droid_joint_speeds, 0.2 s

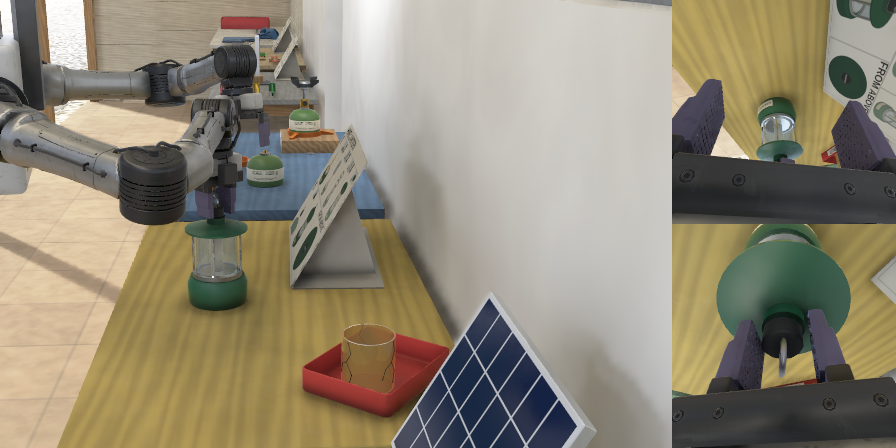R joints 75 49 -74 123 84 -99 130, 430 -203 187, 0 0 -100, 85 52 0, 40. L joints 83 27 -71 100 87 -97 131, 525 69 258, 4 -15 -99, 86 -49 11, 94. Torso joints 368. Base. Camera 231 -1813 643, 25 92 -29, 97 -26 1

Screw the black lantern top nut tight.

[0.02, 0.01, -0.02, 0.00, -0.01, 0.02, -2.06, 0.57, 0.00, 0.00, 0.00, 0.00, 0.00, 0.00, 0.00, 0.00, 0.000, 0.000, 0.000, 0.00]
